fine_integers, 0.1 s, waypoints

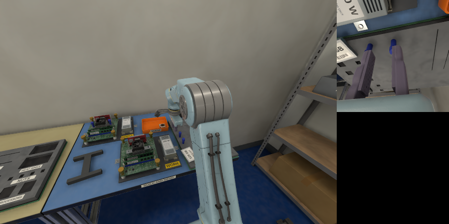R 548 -23 88, 0 1 -100, 100 0 0, 26. Camera 26 160 528, 82 -23 -53, -28 -96 0
54793,-2288,8805,-22186,-22157,-22,2640

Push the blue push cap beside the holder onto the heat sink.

55314,-5980,6609,-22309,-22112,-32,2640
